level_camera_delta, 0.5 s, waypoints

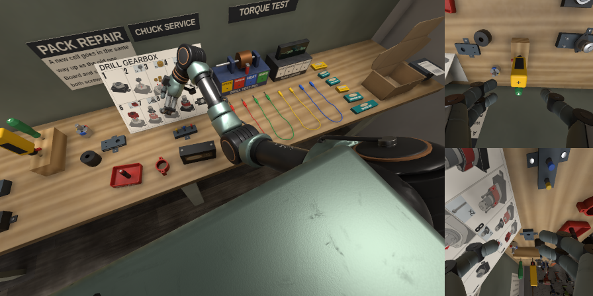R -241 495 485, -62 78 -8, 24 9 -97, 56, tips 0 -37 135, 12 36 136, -12 36 136. L -694 352 247, -14 92 36, -93 0 -36, 66, tips 0 42 146, 12 -41 147, -12 -41 147. Base. Camera 651, 0 87 49, 100 0 0

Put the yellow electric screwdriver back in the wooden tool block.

done
